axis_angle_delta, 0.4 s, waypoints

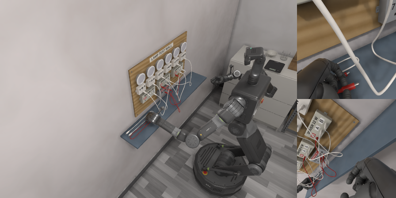R 312 -206 1011, 8 100 -6, 94 -9 -33, 9, tips 18 30 107, 18 64 108, 7 44 74, -10 40 66, -22 39 60. L 538 371 898, -6 -42 -91, -99 14 0, 0, tips 18 -38 105, 20 -58 107, 6 -45 63, -10 -43 56, -22 -42 51. Base. Camera -168 1221 2149, 49 -55 -68, -77 -63 -5

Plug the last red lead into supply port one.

right position: 0.0 0.0 0.0; gripper: 0.9; thumb: 0.0 0.0 0.0; index: -0.1 0.0 0.0; middle: 0.0 0.0 0.0; ring: 0.0 0.0 0.0; little: 0.0 0.1 0.0
left position: 0.0 -0.1 0.2; rotation: -0.53 0.05 0.85 0.1; thumb: 0.0 -0.6 -0.4; index: 0.0 0.7 -0.4; middle: 0.0 0.0 -0.1; ring: 0.0 -0.1 0.0; little: 0.0 0.0 0.0
base: 0.0 0.0 0.0
